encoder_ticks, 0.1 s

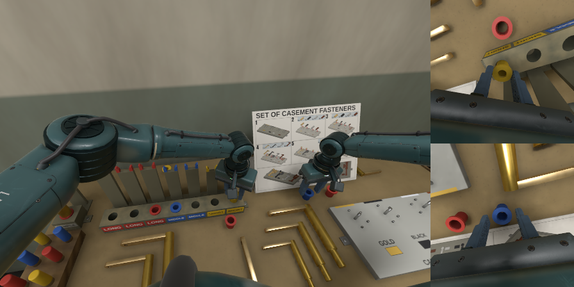R joints 92 66 -122 94 89 -60 28, 431 -402 46, 0 0 -100, 1 100 0, 48. L joints 88 -11 -112 68 94 -67 45, 439 -129 81, 6 -4 -100, 56 83 0, 34. Torso joints 482. Base. Camera 113 -14 570, 76 -12 -64, -16 -99 0
3100,2801,662,3116,3061,1361,2366,48,3052,1920,778,2819,3115,1285,2561,34,482,0,0,2048

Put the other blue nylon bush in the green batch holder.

3093,2799,661,3112,3059,1367,2366,8,3049,1919,776,2817,3112,1288,2561,1,482,0,0,2048
